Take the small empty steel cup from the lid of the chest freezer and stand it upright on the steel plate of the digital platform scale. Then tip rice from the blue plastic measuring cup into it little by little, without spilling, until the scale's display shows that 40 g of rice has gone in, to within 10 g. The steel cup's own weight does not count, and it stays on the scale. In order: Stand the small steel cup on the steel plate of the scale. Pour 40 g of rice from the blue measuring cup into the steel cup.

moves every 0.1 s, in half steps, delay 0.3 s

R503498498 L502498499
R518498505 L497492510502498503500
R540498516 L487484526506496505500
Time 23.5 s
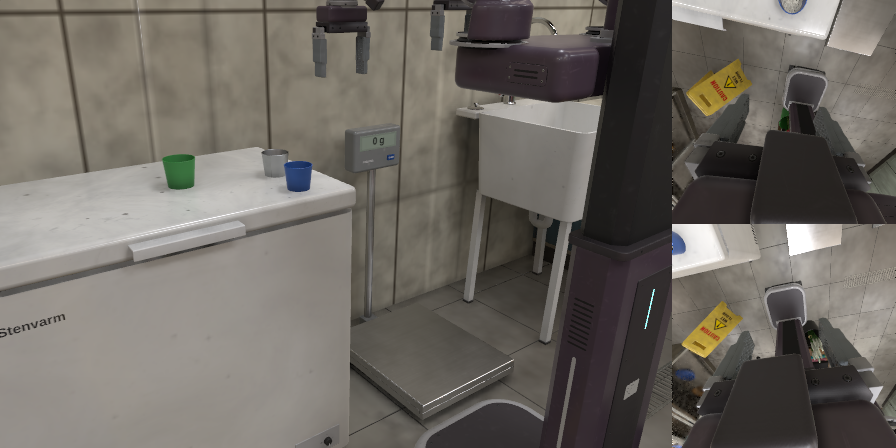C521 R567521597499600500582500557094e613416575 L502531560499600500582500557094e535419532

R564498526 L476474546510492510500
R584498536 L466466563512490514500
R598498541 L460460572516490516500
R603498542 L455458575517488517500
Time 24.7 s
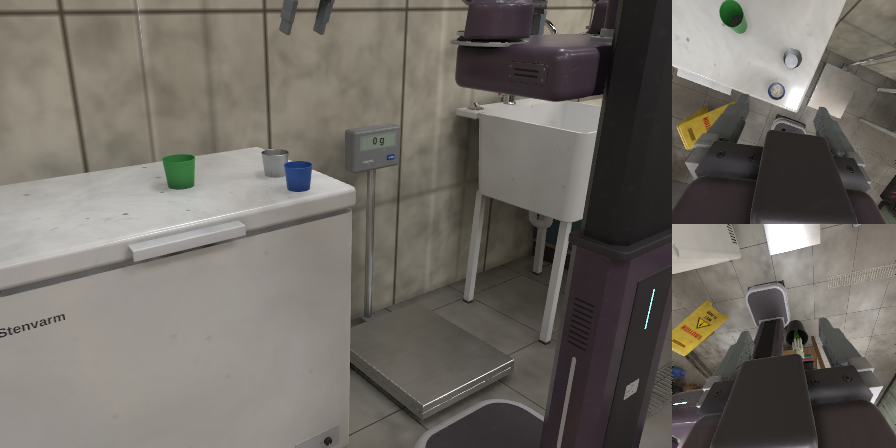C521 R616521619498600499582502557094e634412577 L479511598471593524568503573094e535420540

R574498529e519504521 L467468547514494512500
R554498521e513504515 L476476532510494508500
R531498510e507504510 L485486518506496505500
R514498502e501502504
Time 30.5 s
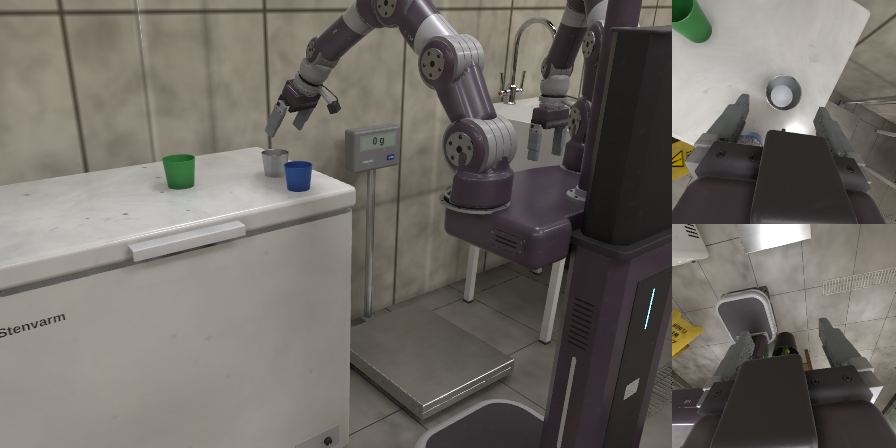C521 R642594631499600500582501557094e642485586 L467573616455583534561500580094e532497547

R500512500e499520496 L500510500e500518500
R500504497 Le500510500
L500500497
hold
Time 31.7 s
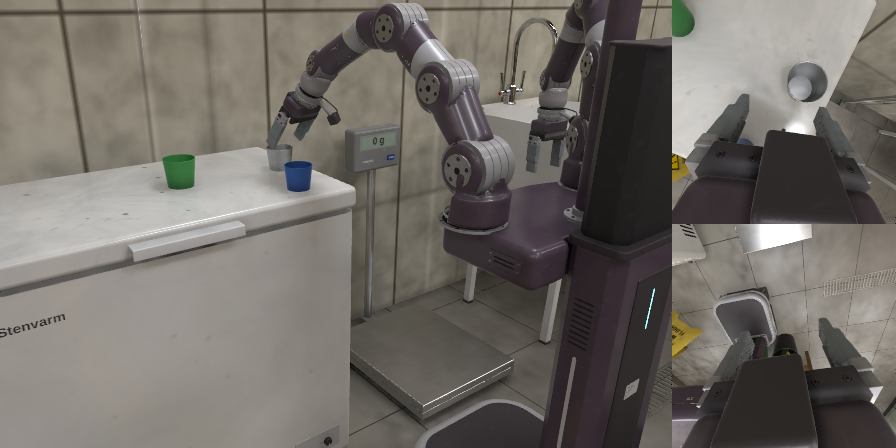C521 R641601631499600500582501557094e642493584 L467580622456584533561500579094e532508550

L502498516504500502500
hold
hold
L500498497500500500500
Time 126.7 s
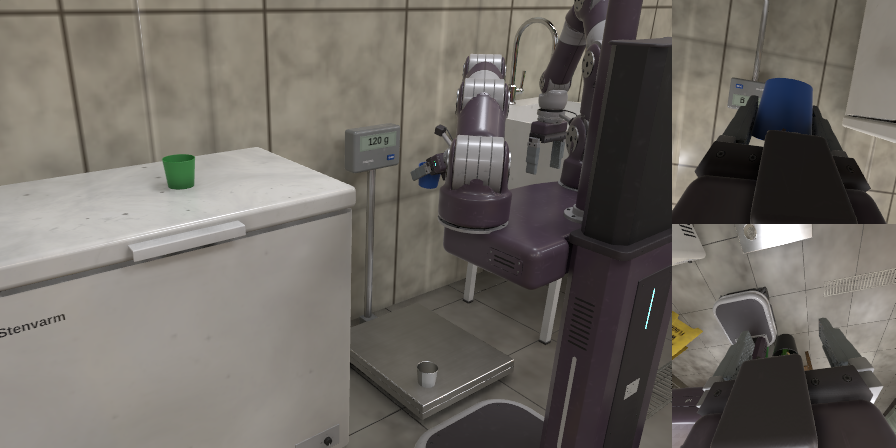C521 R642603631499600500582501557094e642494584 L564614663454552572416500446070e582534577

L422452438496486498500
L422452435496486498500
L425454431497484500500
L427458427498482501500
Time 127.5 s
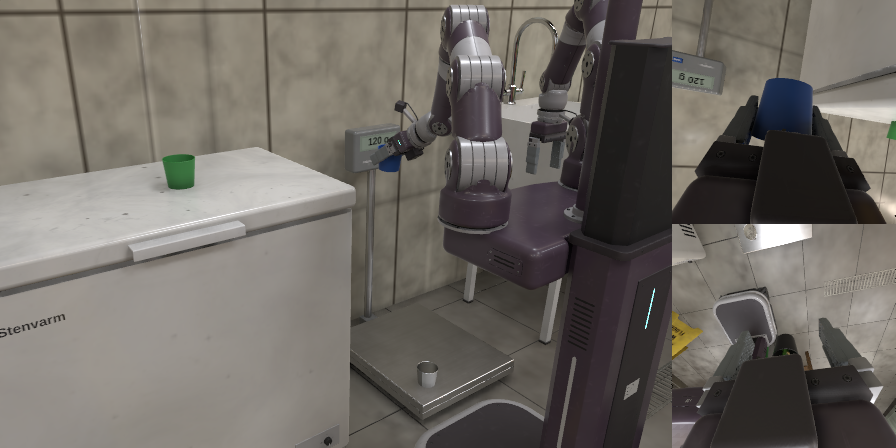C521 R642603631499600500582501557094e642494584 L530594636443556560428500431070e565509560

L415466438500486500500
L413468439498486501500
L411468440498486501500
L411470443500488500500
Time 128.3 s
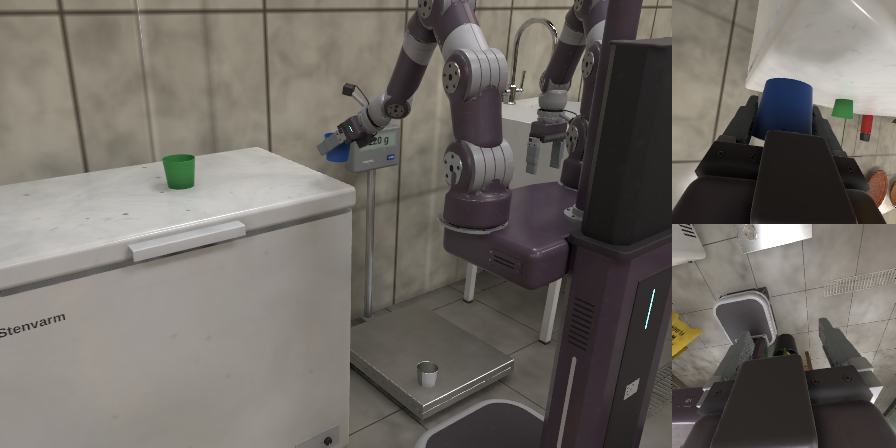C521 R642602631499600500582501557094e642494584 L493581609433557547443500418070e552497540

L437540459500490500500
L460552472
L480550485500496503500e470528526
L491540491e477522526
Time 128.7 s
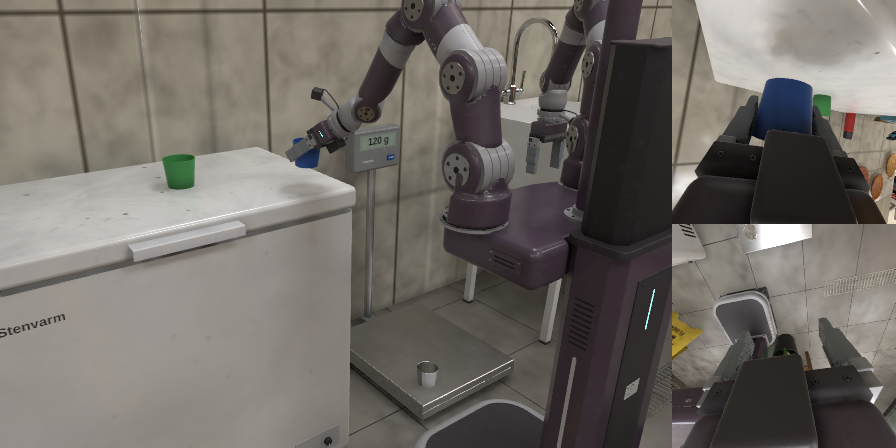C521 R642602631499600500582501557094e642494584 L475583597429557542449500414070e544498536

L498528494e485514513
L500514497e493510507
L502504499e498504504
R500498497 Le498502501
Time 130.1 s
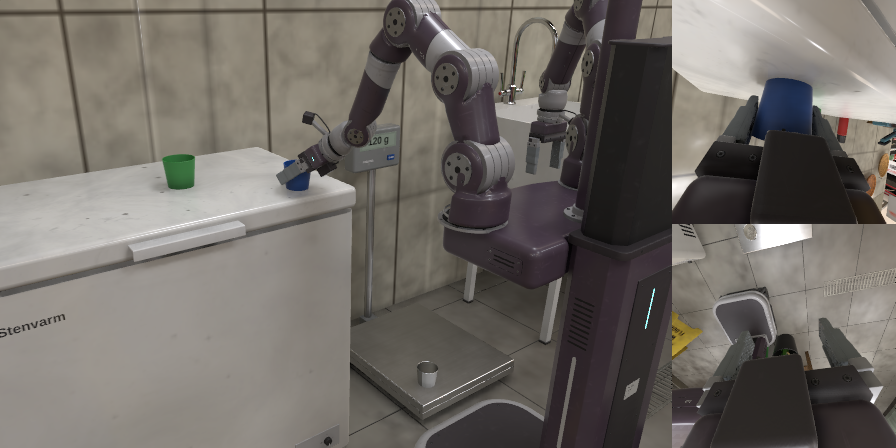C521 R641602631499600500582501557094e642494584 L471595594428556540451500413070e537505542

hold
hold
hold
L508492494
L522482487
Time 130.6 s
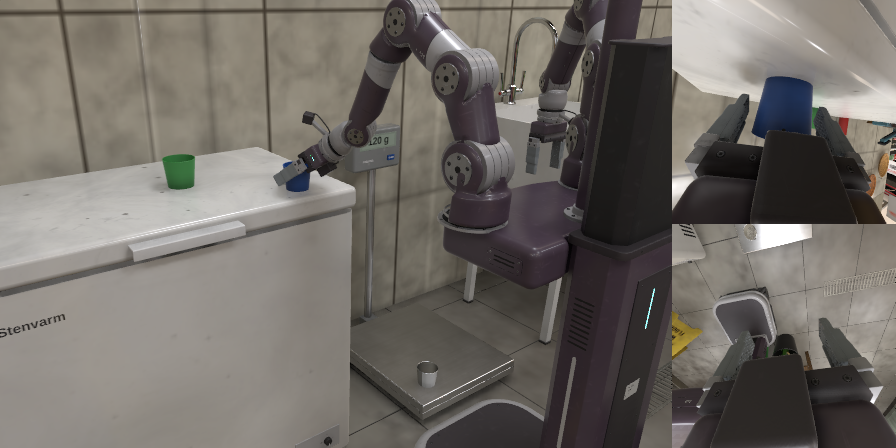C521 R641602631499600500582501557094e642494584 L471595594428556540451500413094e537505542

L537470479
L548460471
L553456468
L555456466
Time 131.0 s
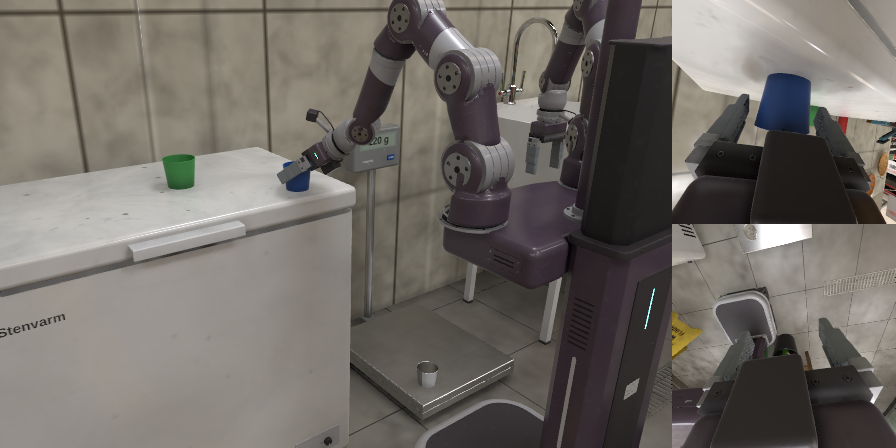C521 R641602631500600500582501557094e642494584 L474593593428556540451500413094e538503541

L550460470
L542466476
L526478484
L510492493
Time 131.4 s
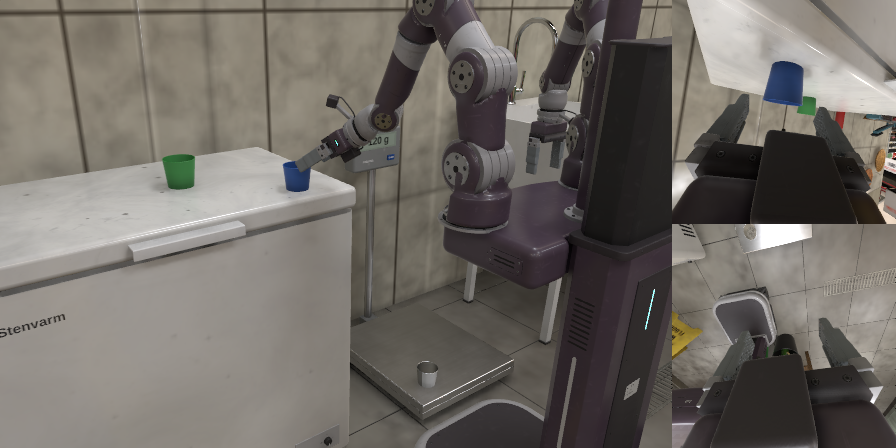C521 R642602631500600500582501557094e642494584 L486583586428556540451500413094e549495531

hold
hold
hold
hold
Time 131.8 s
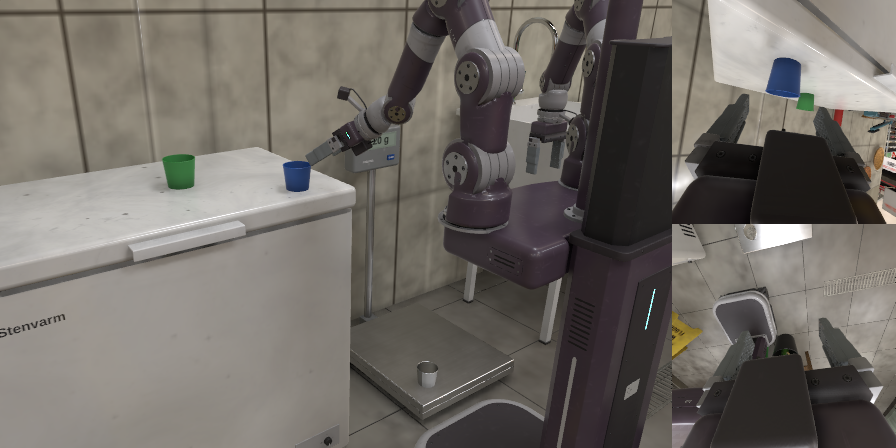C521 R642602631499600500582501557094e642494584 L491580583428556540451500413094e554492525

hold
hold
hold
hold
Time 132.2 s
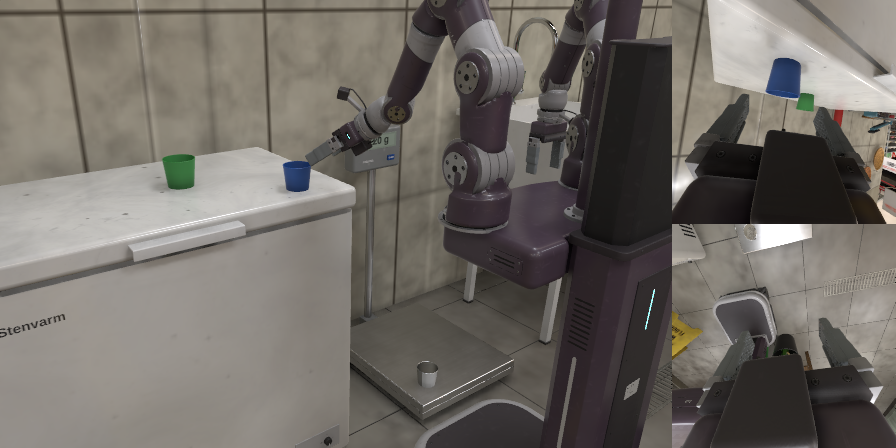C521 R642602631499600500582501557094e642494584 L491580583428556540451500413094e554492525

hold
hold
hold
hold
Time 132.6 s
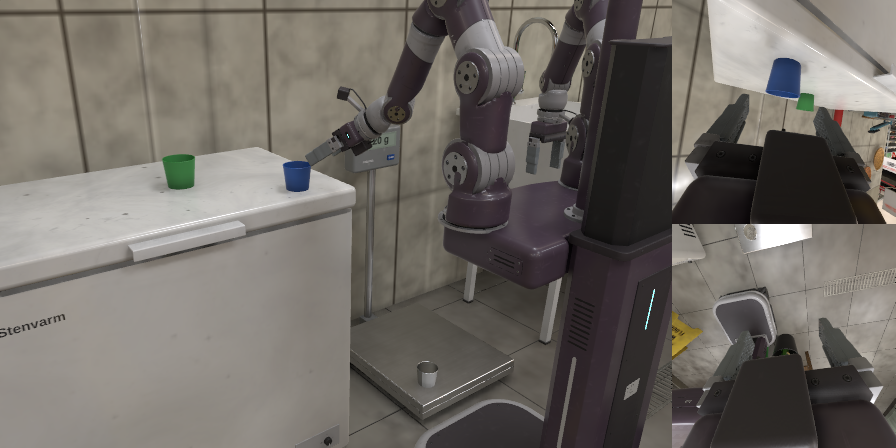C521 R642602631499600500582501557094e642494584 L491580583428556540451500413094e554492525

done
